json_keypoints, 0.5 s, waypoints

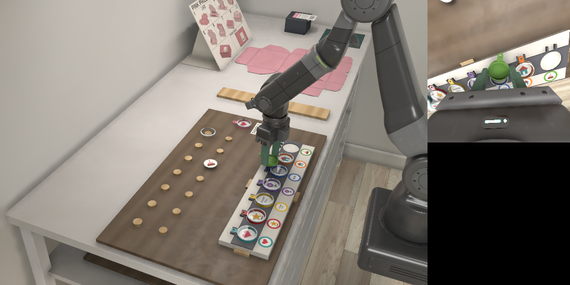R 470 -102 70, 0 1 -100, -27 -96 -1, 48. Base. Camera 223 1006 886, 30 -77 -56, -93 -37 2
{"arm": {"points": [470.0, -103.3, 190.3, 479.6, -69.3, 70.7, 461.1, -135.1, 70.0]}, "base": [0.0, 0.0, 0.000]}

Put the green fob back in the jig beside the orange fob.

{"arm": {"points": [439.8, -212.1, 185.6, 437.2, -180.1, 65.6, 441.6, -244.3, 65.6]}, "base": [0.3, -0.1, 0.001]}
